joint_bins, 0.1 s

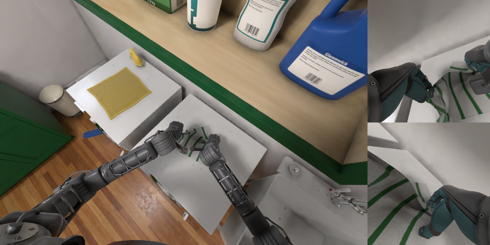R joints 8 16 -46 96 -16 -72 63, 461 -77 15, -1 -1 -100, 98 -22 -1, 61, tips 15 8 124, 20 85 125, 4 84 125, -12 86 122. L joints 8 28 -43 119 0 -79 48, 440 96 127, 0 -1 -100, -100 5 0, 0, tips 15 -41 124, 22 -49 125, 3 -50 125, -12 -47 122. Torso joints 528. Base. Head 14 66. Camera 218 14 819, 39 10 -91, 24 -97 0

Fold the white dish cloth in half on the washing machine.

128 127 128 126 128 129 128 167 128 128 128 128 128 128 128 128 128 128 128 128 128 128 128 128 128 128 128 2 128 128 128 128 128 128 128 128 128 128 128 128 128 128 128 128 128 128
